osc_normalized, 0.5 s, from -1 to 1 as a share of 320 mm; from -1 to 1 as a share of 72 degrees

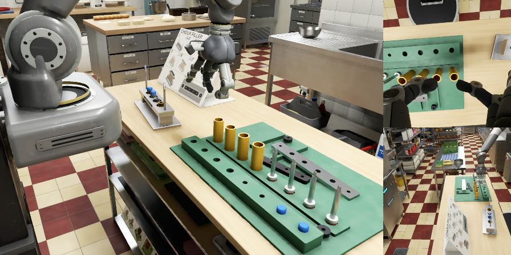R 513 119 1036, -6 1 -100, 13 99 0, 36, tips 0 -31 158, 30 125 157, 0 28 160, -30 122 159. Base. Camera -19 -650 1375, 46 78 -44, 86 -51 0

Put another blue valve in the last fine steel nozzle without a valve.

[0.005, -0.428, -0.032, -0.007, -0.017, -0.268, 0.53, 0.000, 0.000, 0.000, 0.000, 0.000, 0.000, 0.000, 0.000, 0.000, 0.000, 0.000, 0.000, 0.000, 0.000, 0.000]
